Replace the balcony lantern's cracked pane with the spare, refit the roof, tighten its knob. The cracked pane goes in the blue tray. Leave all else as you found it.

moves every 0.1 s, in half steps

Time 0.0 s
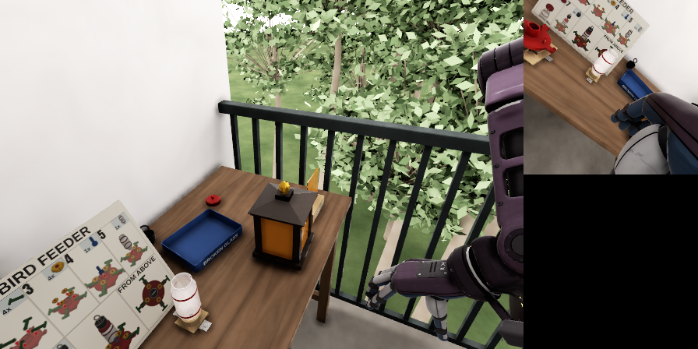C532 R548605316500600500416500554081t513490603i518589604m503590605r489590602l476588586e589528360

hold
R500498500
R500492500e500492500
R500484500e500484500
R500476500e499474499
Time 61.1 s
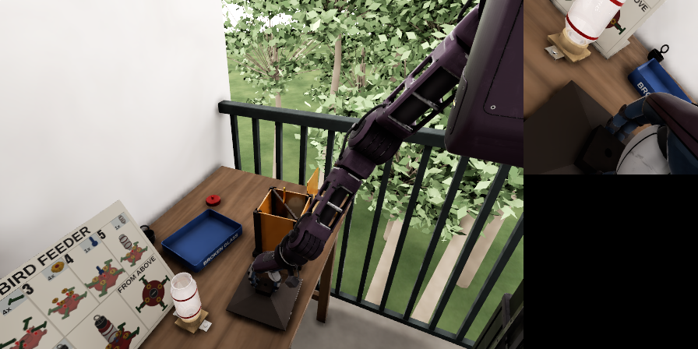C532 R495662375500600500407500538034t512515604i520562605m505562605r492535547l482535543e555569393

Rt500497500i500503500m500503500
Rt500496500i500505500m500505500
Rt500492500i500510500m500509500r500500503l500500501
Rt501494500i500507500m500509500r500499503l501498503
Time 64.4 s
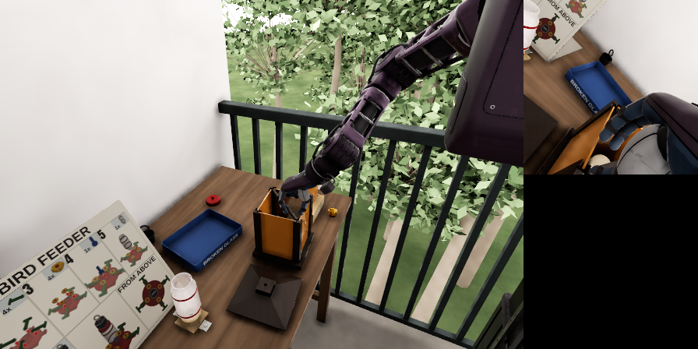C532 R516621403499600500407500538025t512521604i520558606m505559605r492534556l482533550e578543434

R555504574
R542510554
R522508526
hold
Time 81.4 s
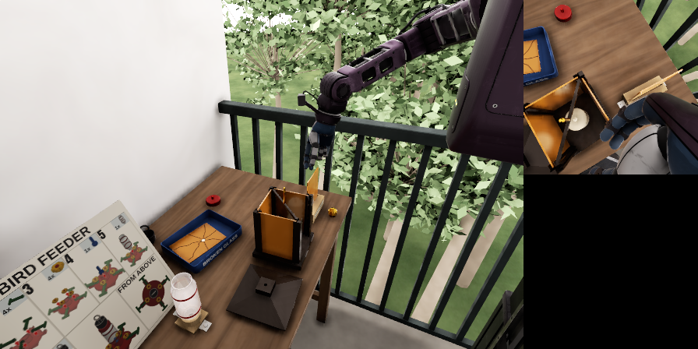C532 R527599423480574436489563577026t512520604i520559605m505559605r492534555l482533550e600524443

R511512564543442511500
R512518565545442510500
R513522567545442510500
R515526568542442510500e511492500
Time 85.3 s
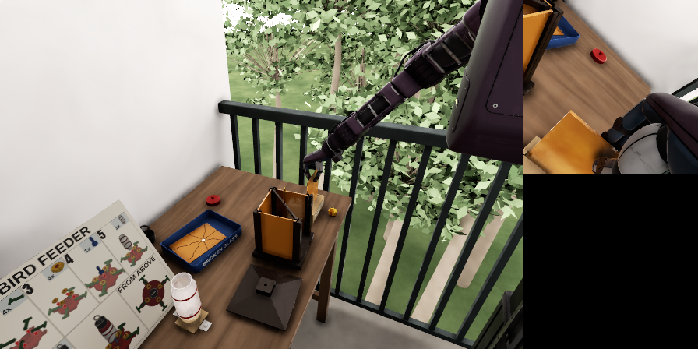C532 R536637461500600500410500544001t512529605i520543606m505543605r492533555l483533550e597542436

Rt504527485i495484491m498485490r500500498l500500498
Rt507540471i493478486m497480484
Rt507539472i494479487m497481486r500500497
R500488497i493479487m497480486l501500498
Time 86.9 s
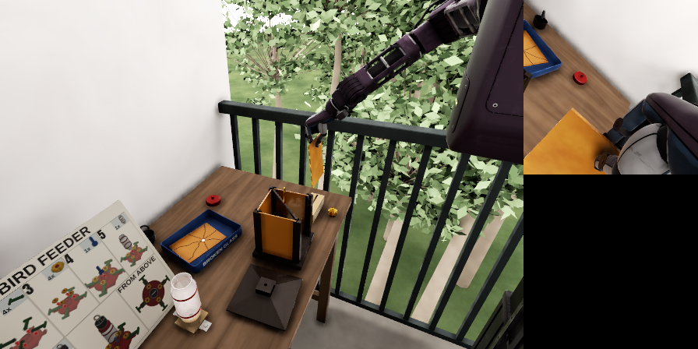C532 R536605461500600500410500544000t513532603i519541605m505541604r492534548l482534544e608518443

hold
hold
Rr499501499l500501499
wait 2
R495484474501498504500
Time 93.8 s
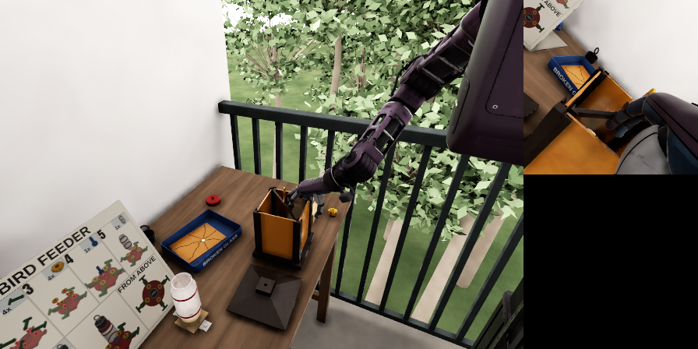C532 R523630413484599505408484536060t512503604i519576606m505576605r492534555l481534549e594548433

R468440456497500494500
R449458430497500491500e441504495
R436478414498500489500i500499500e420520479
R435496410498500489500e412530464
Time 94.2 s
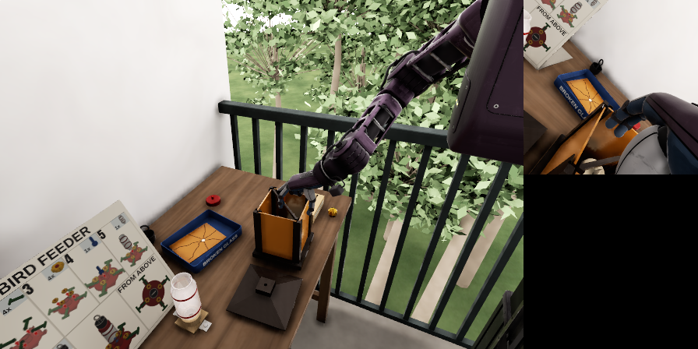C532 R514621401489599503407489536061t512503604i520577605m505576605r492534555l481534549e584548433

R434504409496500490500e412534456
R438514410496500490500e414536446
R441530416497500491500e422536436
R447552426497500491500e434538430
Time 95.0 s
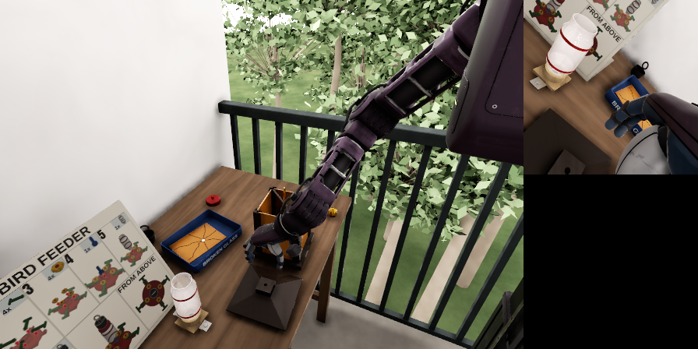C532 R495642375500600500407500538060t512503604i520576605m505576605r492534555l481534549e559564407

R500580497e497528450
R501552499
R501526499
hold
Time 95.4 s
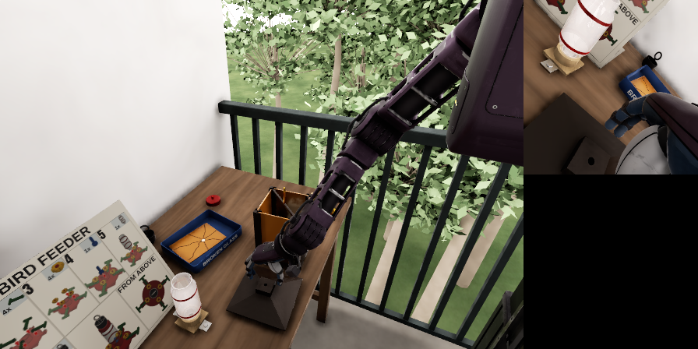C532 R495654375500600500407500537060t512503604i520576605m505576605r492534555l481534549e559568400

hold
hold
hold
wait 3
R499516501500498500500t500506500i500495500m500495500l501499501
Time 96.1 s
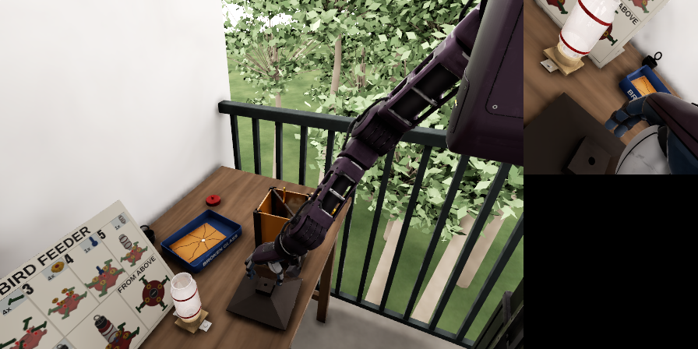C532 R495654375500600500407500537060t512503604i520576605m505576605r492534555l482534549e559568400

R497534503
R497540500t500506500i500495500m500495500
R499536499t500505500i500495500m500495500
R500522497t500505500i500495500m500495500
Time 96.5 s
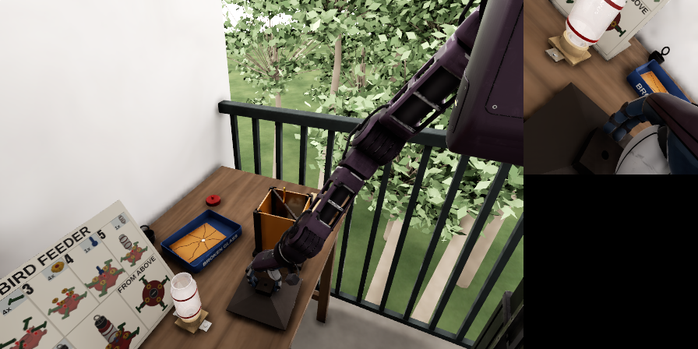C532 R495662375500600500407500536047t513510604i520569605m505570605r492534555l482533550e558570394

Rt500505500i500495500m500495500
Rt500504500i500495500m500495500
Rt500504500i500495500m500495500
Rt500499500i500495500m500495500
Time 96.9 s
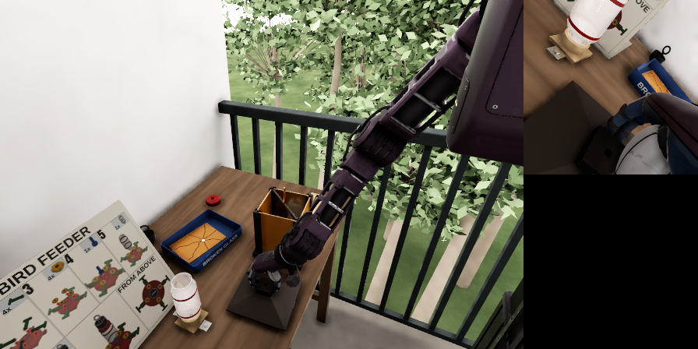C532 R495662375500600500407500536038t513513604i520563605m505563606r492534555l482533550e558571392

Ri500498500m500495500
Rt500507499i499497499m500497499
Rt502523495i499491498m500492497r500500498l500500498
Rt503536488i498485496m499486494
Rt504537487i498483496m499484494r500500497l501500498
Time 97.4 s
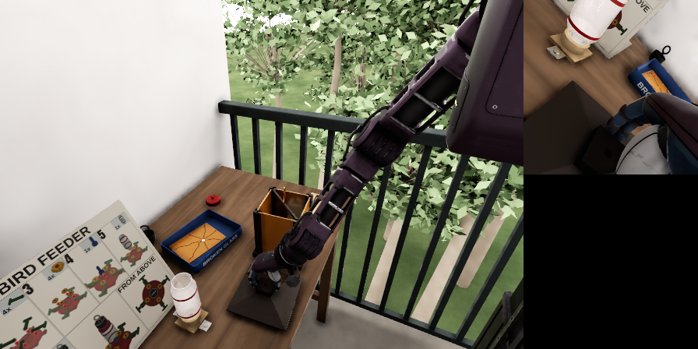C532 R495662375500600500407500536035t513515604i520562605m505562605r492534554l482533549e558571392

Rt504537486i498481495m499482493l501500498
Rt504536487r500500498
Rr500500498l500500498
R499494499r500500498l500500498
R500484497
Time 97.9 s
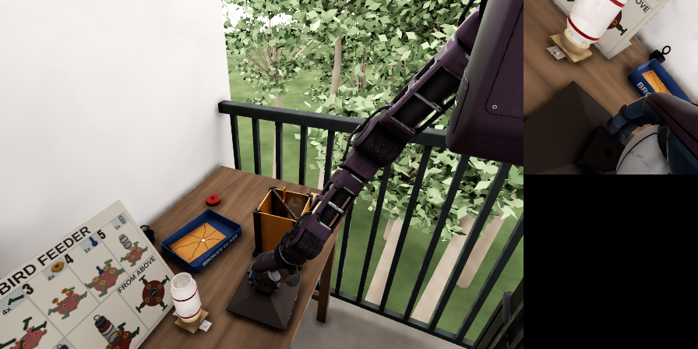C532 R495662375500600500407500536034t513515604i520562605m505562605r492534551l482533546e558570393

R499464499r500500498l500500498
R500442500e502478552
R500418500e503468565
R501400499r500501498l500501499e503464568
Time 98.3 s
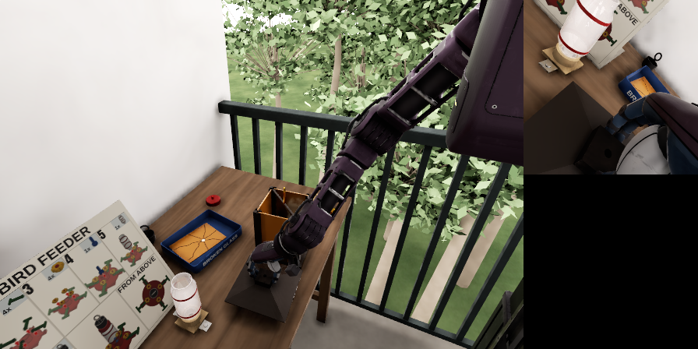C532 R495651375500600500407500536034t513515604i520562605m505562605r492534549l482533544e559567402

R500386497e502460567
R500382497e498458559
R499384499e495458551
R500384500e494456546
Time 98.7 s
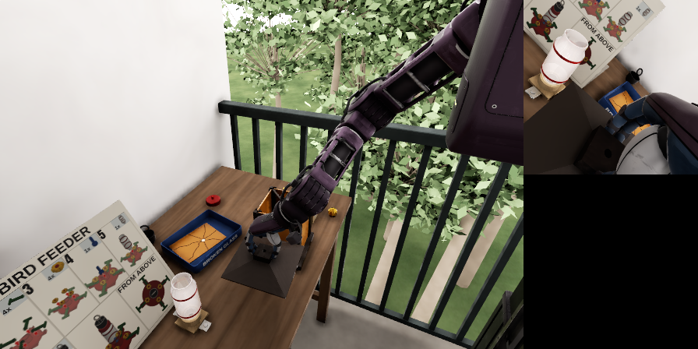C532 R495628375500600500407500536034t513515604i520562605m505562605r492535548l482534544e559559414

R504386510e498452548
R509392527e505448553
R515406551e521444560
R524426573e540444564
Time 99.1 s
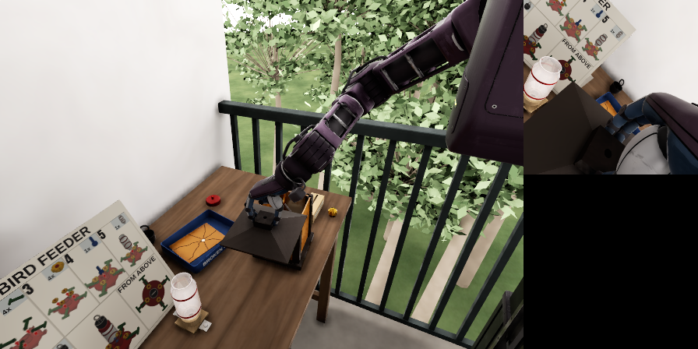C532 R497607381500600500407500536034t513515604i520561605m505562605r492535548l482534544e561549425

R531450592e559446563
R533472600500502500500e570450558
R533490603e573456546
R533496603e575458539
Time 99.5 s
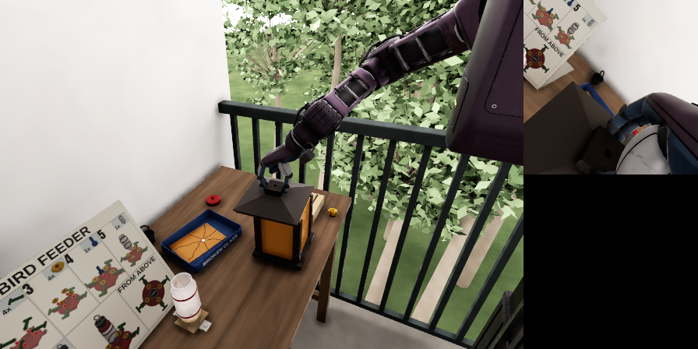C532 R504601401500600500407500537034t513515604i520561605m505562605r492535548l482534544e574538436

R531506597e566464529
R527520582t503537486r500501499l500501499
R518534554501502499500
R509546524
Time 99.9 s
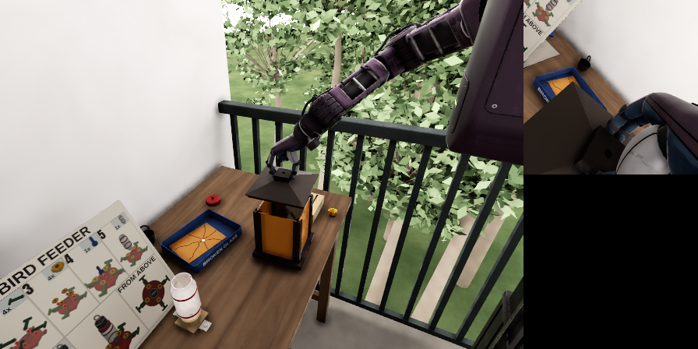C532 R509605418500600500407500537034t512515604i520561605m505562605r492535547l482535543e585534440

R503540503
hold
R500502497
hold
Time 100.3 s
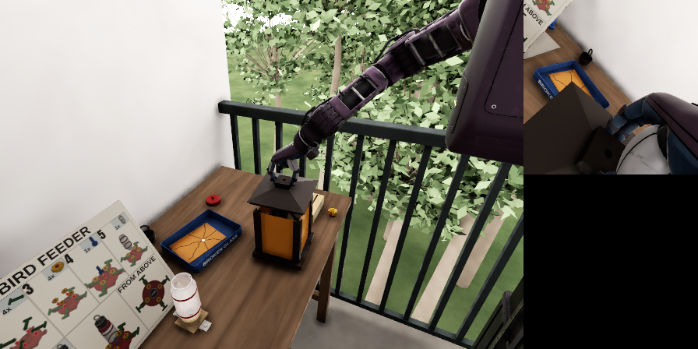C532 R509610419500600500407500538034t512515604i520561605m505562605r492535547l482535543e585537439

hold
R500500497
R500504497500502500500
R500506497500504500500
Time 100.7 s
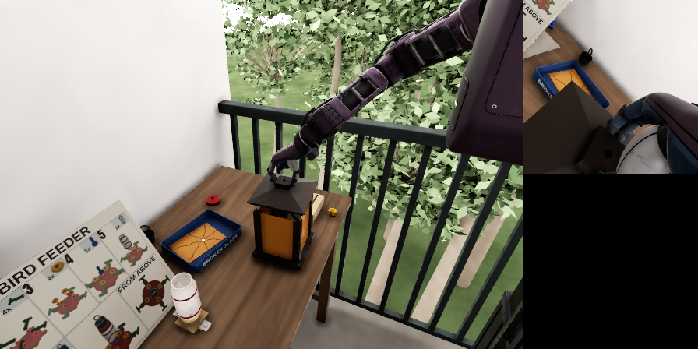C532 R509611419500600500408500538034t512515604i520561605m505562605r492535547l482535543e585537439

R500508497
R500508497
R500508497
R500508497
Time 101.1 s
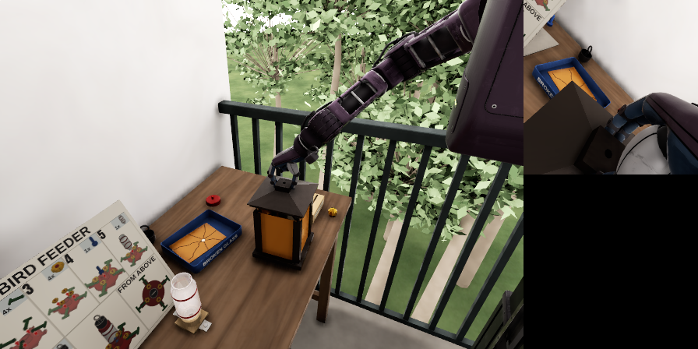C532 R509613419500600500408501539034t512515604i520561605m505562605r492535547l482535543e584539438

R502510496
R502510496
R500508497
R500508497
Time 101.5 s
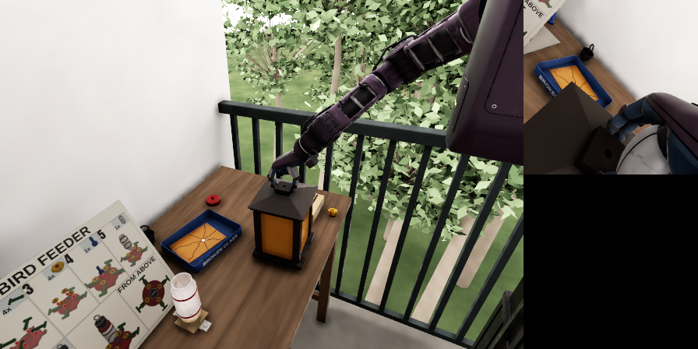C532 R509616419500600500408501539034t512515604i520561605m505562605r492535547l482535543e584540437

R500508497
R500506497
hold
hold
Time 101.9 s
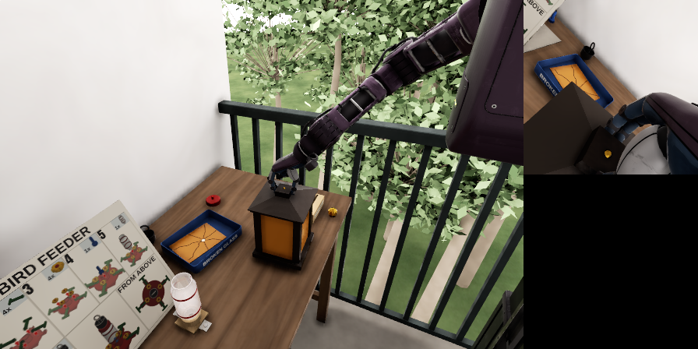C532 R509617419500600500408500539034t512515604i520561605m505562605r492535547l482535543e584541437

hold
hold
hold
R502496496
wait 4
R499498499
R499500499
R499502496
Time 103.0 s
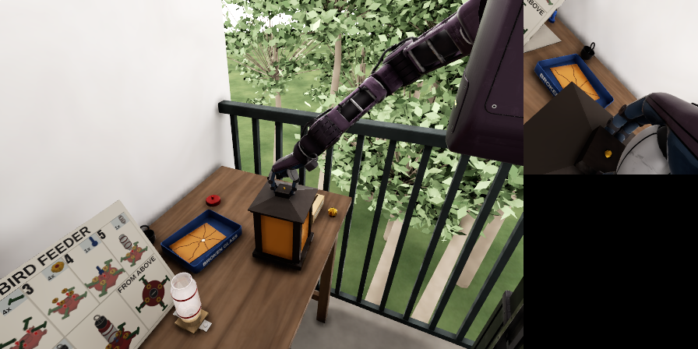C532 R509618419500600500408500539034t512515604i520561605m505562605r492535547l482535543e584541437

R500506497
R500508497
R500508497
R500508497
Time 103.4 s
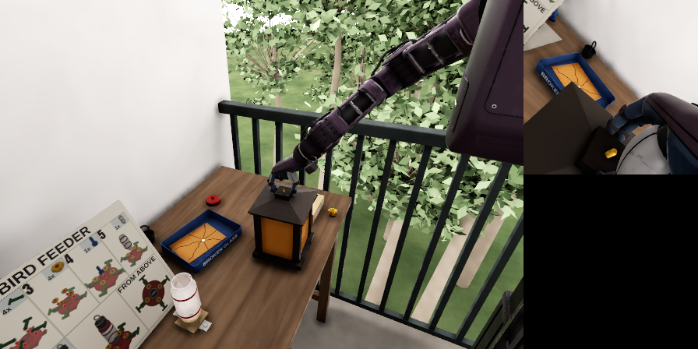C532 R509620419500600500408501539034t512515604i520561605m505562605r492535547l482535543e583542436

R500504497
R500500497
Rt505537486m500483494r499501500
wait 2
R500502497t502520495i499490498m499491497
Rt499500500i499500500m499500500r501499500
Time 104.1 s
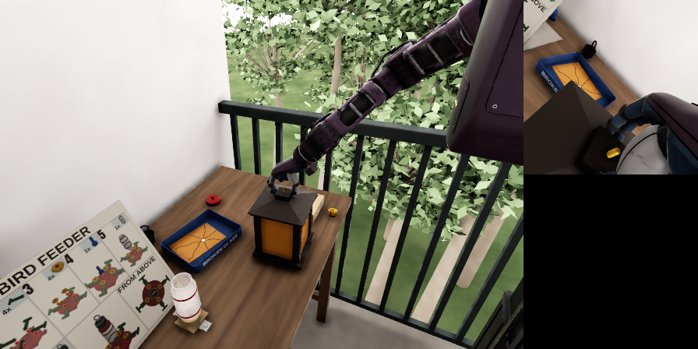C532 R509620418500600500408500539034t512515604i520562605m506562605r491536547l482535543e583543436

Rt500498500i500502500m499502500
Rt500496500i500504500m500504500
Rt501492500i500509500m500509500r500500501l500500501
Rm500509500r500499503l501498502
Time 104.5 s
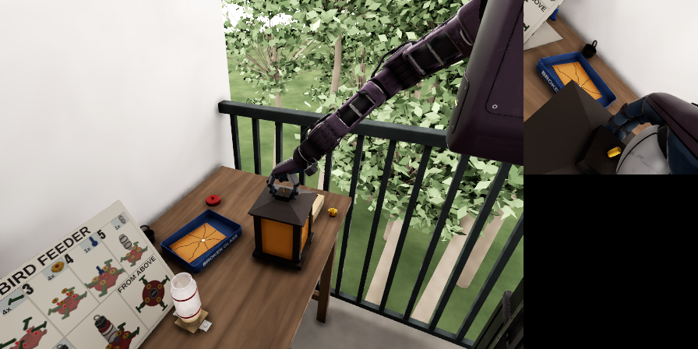C532 R509621418500600500408500539047t512509604i520568605m505568605r492535548l482535543e583543436

Rt501497500i500504500m500506500l500498504
Rt500501500m500501500r500499506l500499503
Rt500502500m500498500l500500502
Rl500501503
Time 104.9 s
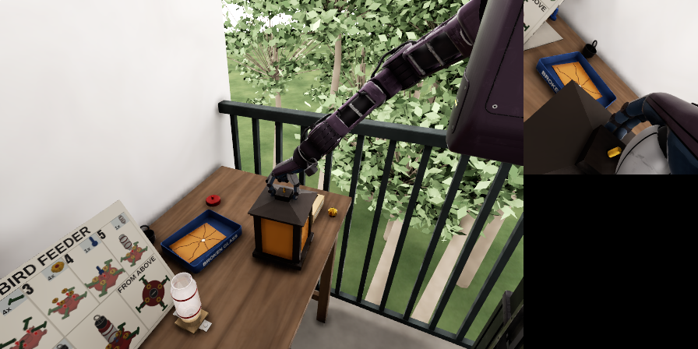C532 R509621418500600500408500539050t512508604i520570605m505571605r492534554l482533547e583543436

R503482500t500501500e503484509
R506452503500502500500r499500502e511468517
R521440516500510500500l501499502e528464521
R548456537500524500500e552470517
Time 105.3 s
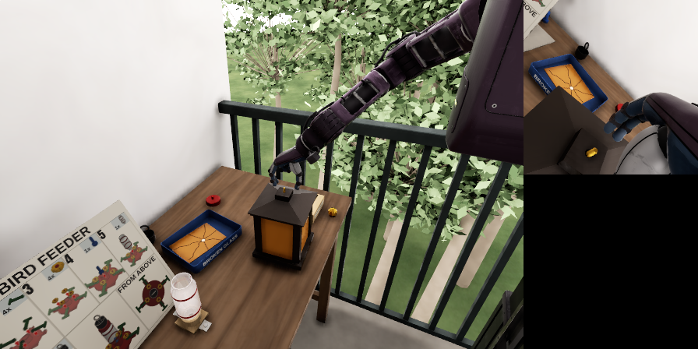C532 R512612421500600500410500544049t512508604i520570605m505570605r491534556l482533550e586538438

R572478556500534500500e567474514
R580492562500540500500e569478509
R581498564500540500500e565478505
R580500562500540500500e561476503
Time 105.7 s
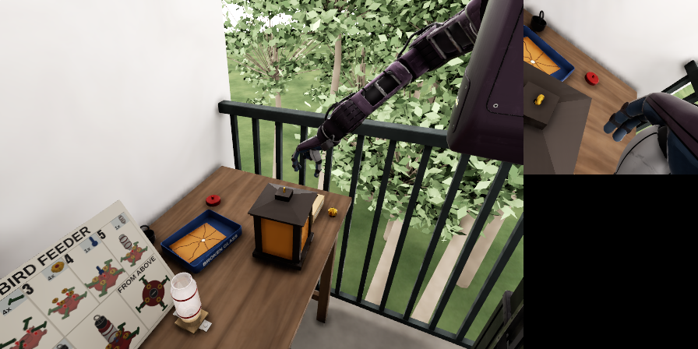C532 R529611434500600500425500566049t512508604i520570605m505570605r491534556l482533550e599533440

R578500564500540500500
R578502564500540500500
R578514564501540499500
R576532561501538499500
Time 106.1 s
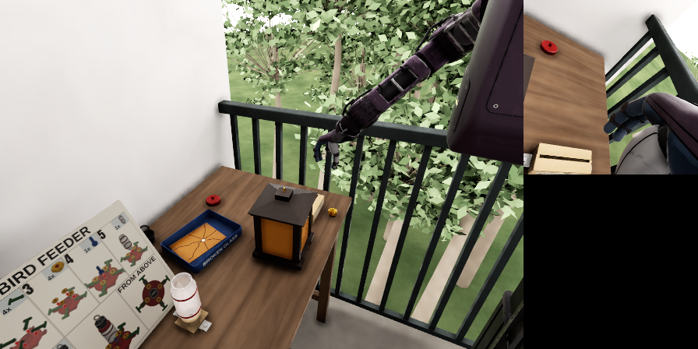C532 R545613447500600500447500585049t512508604i520570605m505570605r491534556l482533550e610529440

R566556553501534499500
R552582541500526500500
R532602525500516500500e474552486
R514612512e460566480
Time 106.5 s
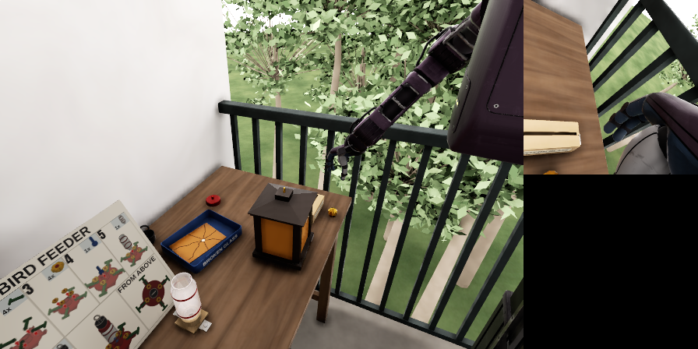C532 R554630455500600499461501592049t512508604i520570605m505570605r491534556l482533550e610534438

R504616502501502499500e454576472
R500616497e453582462
R499604496e455578457
R500584497e460566458
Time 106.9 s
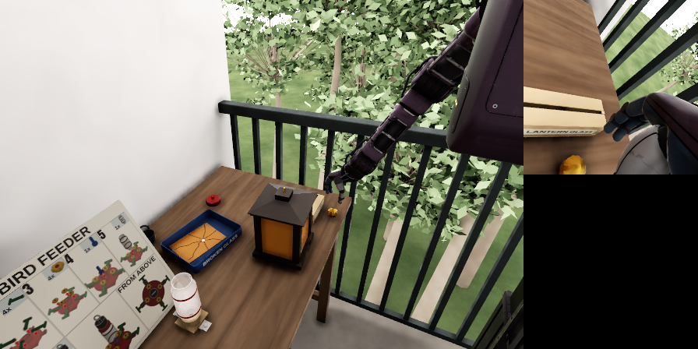C532 R554653455500600499461501592049t512508604i520570605m505570605r491534556l482533550e600550431

R500556497e471544466
R500526497e486522483
hold
R500498500
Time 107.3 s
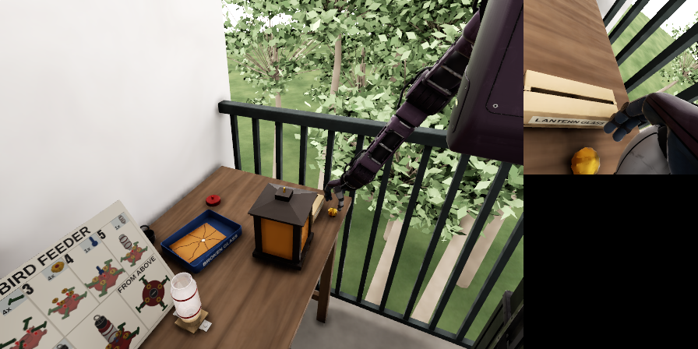C532 R555658455500600500461500592049t512508604i520570605m505570605r491534556l482533550e597556427

hold
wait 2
R497498500
hold
hold
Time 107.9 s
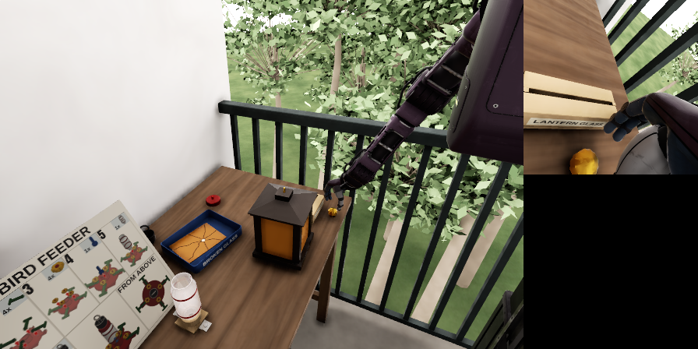C532 R554658455500600500461500592049t512508604i520570605m505570605r491534556l482533550e597556427

hold
R499518499t500512500i500488500m500488500
R499538499501500501500
R500546497t500512500i500488500m500488500
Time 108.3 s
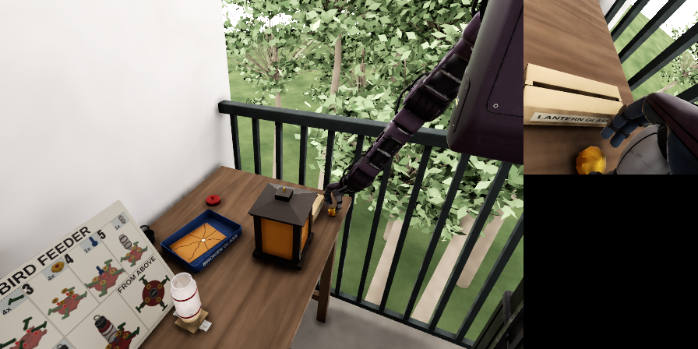C532 R554663455500600500461500592030t512518604i520560605m505560605r491534556l482533550e595559424

R500538497t500509500m500495500
R500522497t500503500i500495500m500495500
Rt501503499i500498499m500498499r500500499
Rt501507498i499495499m500496498r500500498l500500498
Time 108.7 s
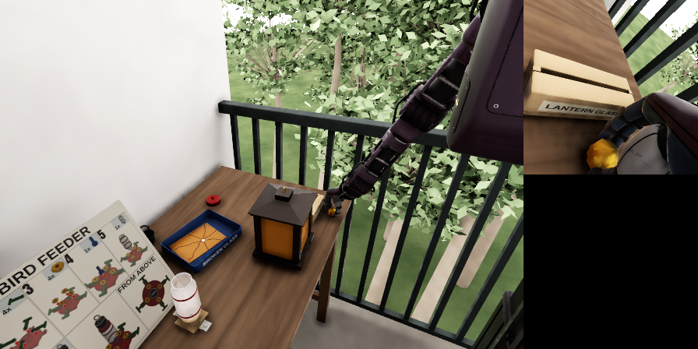C532 R554667455499600500461500592025t512519605i520557605m505557605r491534556l482533550e591564419

Rt501510497m500496498
Rt501513497i499493499m500493499r500500497
Rt501514497i499492498m500493498l500500498
Rt501515497r500500498
Rt501516496i499492498m500493498r500500498l501500498
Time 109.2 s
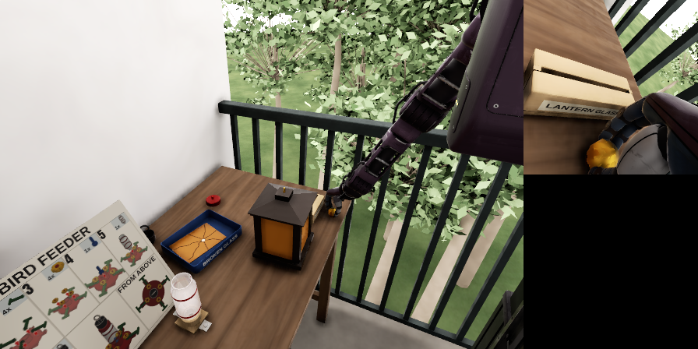C532 R554667455500600500461500592023t513520604i520556605m505556605r491534553l482533547e591564419

Rt501518495m500492497r500500498l501501498
Rt502519494i499491497r500500498
hold
Rt502521494i498490497m500490497r500501498l500500498
hold
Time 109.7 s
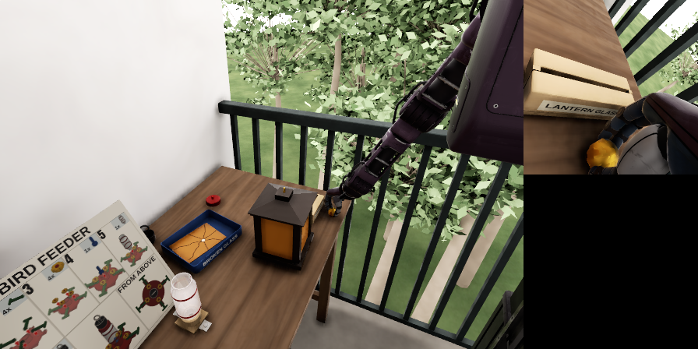C532 R554667455500600500461500592022t513521604i520556605m505556605r492534550l482534545e591564419

R499488499500492500500
R500468500500478500500
R499444501500452500500i499489497m499490496r500501498l500501499
R500424500500424500500e559428560
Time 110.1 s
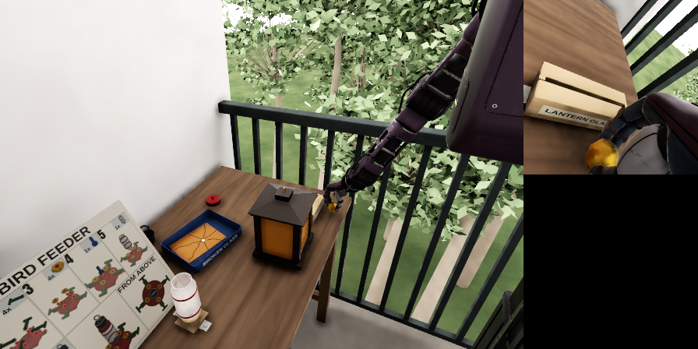C532 R554659455500600500441499581022t513521604i520556605m505556606r492535548l482534543e597558425

R500422497500414500500e558430550
R500436494500424500500e550450530
R497448494499436501500
R499454496499442499500
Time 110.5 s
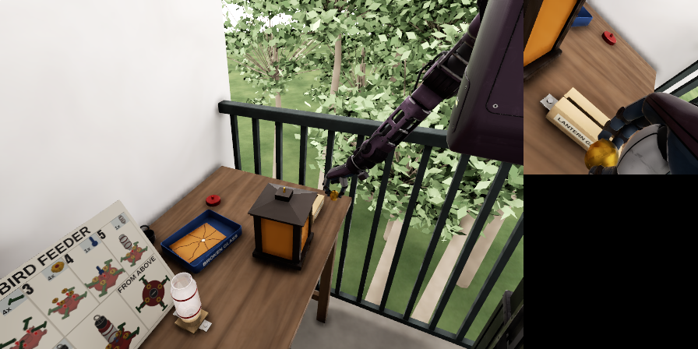C532 R554647455499600500409499542022t513521604i521556605m505556606r492535547l482535543e607548432

R501448499500436497500e556504481
R501436499500424500500e546502485
R501426499499412501500e523490498
R496418498500402503500
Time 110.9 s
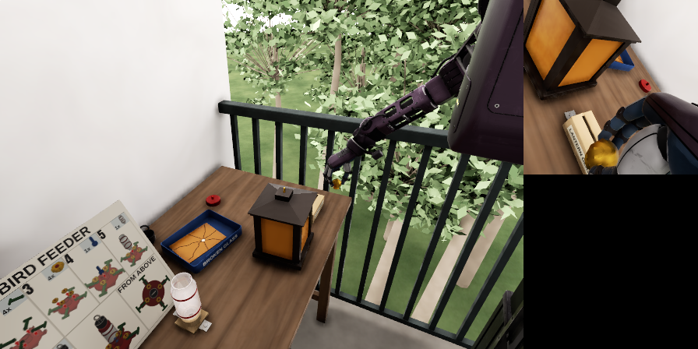C532 R555635455501600500401501487022t513521604i521556605m505556606r492535547l482535543e616546430

R494416500500396500500t502519494i498490497r500501500
R492416497499394501500
R488416493499392501500
R477424481500392500500
